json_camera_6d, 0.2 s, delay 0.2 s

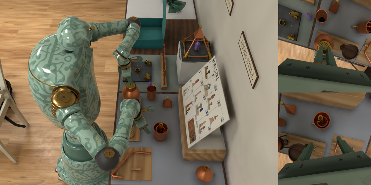R 29 170 1490, 34 49 80, 40 70 -60, 78. L -50 -66 1630, 19 63 76, 7 76 -65, 12. Base. Camera 1400, -1 -66 -76
{"right": {"position": [0.029, 0.170, 1.490], "rotation": [0.851, -0.524, -0.039, 0.401, 0.695, -0.597], "gripper": 0.078}, "left": {"position": [-0.050, -0.066, 1.630], "rotation": [0.979, -0.177, -0.098, 0.072, 0.760, -0.646], "gripper": 0.012}, "base": [0.000, 0.000, 0.000]}

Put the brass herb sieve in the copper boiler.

{"right": {"position": [0.029, 0.170, 1.490], "rotation": [0.851, -0.524, -0.039, 0.401, 0.695, -0.597], "gripper": 0.078}, "left": {"position": [-0.050, -0.055, 1.642], "rotation": [0.979, -0.177, -0.098, 0.072, 0.759, -0.647], "gripper": 0.000}, "base": [0.000, 0.000, 0.000]}
